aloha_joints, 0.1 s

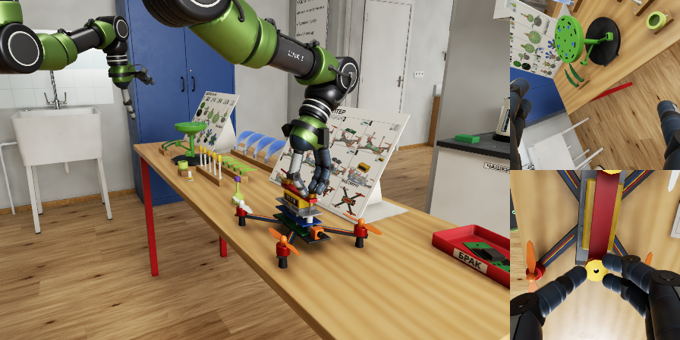R joints 0 29 47 1 -112 1, 564 -219 912, 7 0 -100, 100 -2 7, 15, tips 0 -17 145, 12 16 146, -12 15 146. L joints 34 0 109 0 -103 0, 481 494 1065, 59 41 -70, -58 -39 -72, 126, tips 0 75 145, 12 -74 147, -12 -74 147. Torso joints 830. Base. Camera 52 -688 1148, 59 76 -27, 79 -62 -1
[0.598, -0.004, 1.906, -0.003, -1.799, 0.002, 1.00, 0.000, 0.075, 0.145, 0.012, -0.074, 0.147, -0.012, -0.074, 0.147, -0.001, 0.507, 0.812, 0.015, -1.947, 0.024, 0.12, 0.000, -0.017, 0.145, 0.012, 0.016, 0.146, -0.012, 0.015, 0.146, 0.830, 0.000, 0.000, 0.000]

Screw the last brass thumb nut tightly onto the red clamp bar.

[0.597, -0.002, 1.904, -0.003, -1.799, 0.003, 1.00, 0.000, 0.075, 0.145, 0.012, -0.074, 0.147, -0.012, -0.074, 0.147, -0.001, 0.522, 0.771, 0.015, -1.921, 0.025, 0.00, 0.000, 0.002, 0.136, 0.012, 0.003, 0.141, -0.012, 0.002, 0.140, 0.830, 0.000, 0.000, 0.000]
